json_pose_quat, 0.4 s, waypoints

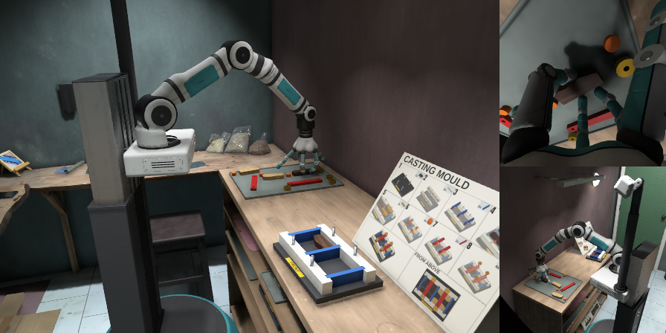R 629 287 30, 0 1 -100, 22 -98 -1, 41, tips 0 -29 147, 113 -37 129, 17 23 147, -17 23 146, -112 -37 130. Base. Camera 295 -1234 584, 6 94 -33, 100 -7 -3
{"arm": {"position": [0.629, 0.287, 0.030], "rotation": [0.003, -0.994, -0.111, -0.001], "gripper": 0.041, "thumb": [0.000, -0.029, 0.147], "index": [0.113, -0.037, 0.129], "middle": [0.017, 0.023, 0.147], "ring": [-0.017, 0.023, 0.146], "little": [-0.112, -0.037, 0.130]}, "base": [0.000, 0.000, 0.000]}

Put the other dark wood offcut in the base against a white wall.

{"arm": {"position": [0.628, 0.286, 0.027], "gripper": 0.039, "thumb": [0.000, -0.027, 0.147], "middle": [0.016, 0.022, 0.147], "ring": [-0.016, 0.022, 0.146], "little": [-0.113, -0.037, 0.129]}}
